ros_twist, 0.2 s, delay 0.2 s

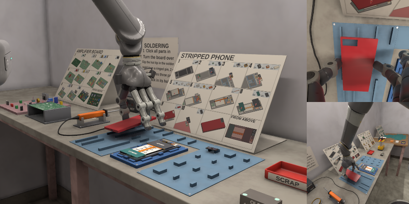R 517 337 53, 4 -1 -100, 37 -93 2, 71, tips 0 -49 176, 30 101 174, 0 46 175, -30 99 175. Base. Camera 204 -671 308, 35 92 -19, 94 -35 0

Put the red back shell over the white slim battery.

twist: {linear: {x: -0.010, y: -0.300, z: -0.004}, angular: {x: -0.05, y: 0.12, z: 0.01}}
gripper: {position: 0.057}
thumb: {thumb_x: 0.000, thumb_y: 0.000, thumb_z: 0.000}
index: {index_x: 0.000, index_y: 0.000, index_z: 0.000}
middle: {middle_x: 0.000, middle_y: 0.000, middle_z: 0.000}
ring: {ring_x: 0.000, ring_y: -0.011, ring_z: 0.001}
cmd_vel: {linear: {x: 0.000, y: 0.000}, angular: {z: 0.00}}
